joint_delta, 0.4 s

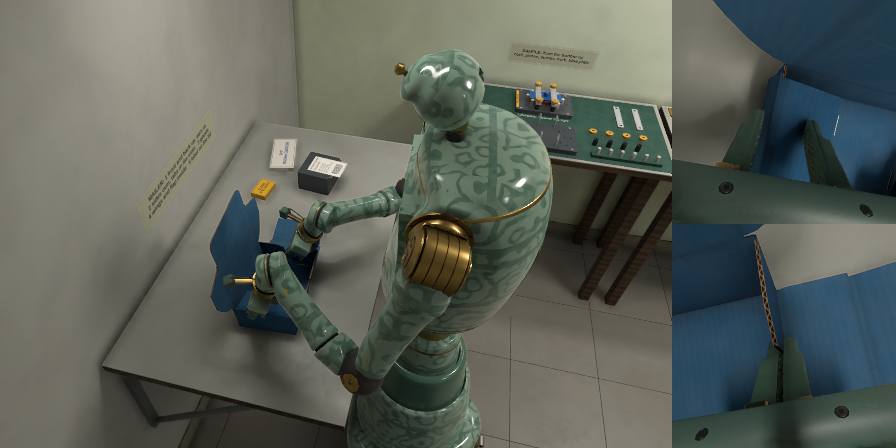R joints 13 11 -41 104 23 -96 69, 430 -97 31, 53 2 -85, 5 -100 0, 2. L joints 19 17 -29 109 55 -112 75, 444 129 82, 35 -12 -93, 4 -99 15, 39. Torso joints 408. Base. Camera 86 824 1145, 15 -69 -71, -98 -22 1

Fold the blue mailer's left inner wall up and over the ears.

R501499501499503497499498 L507502433474402506519490
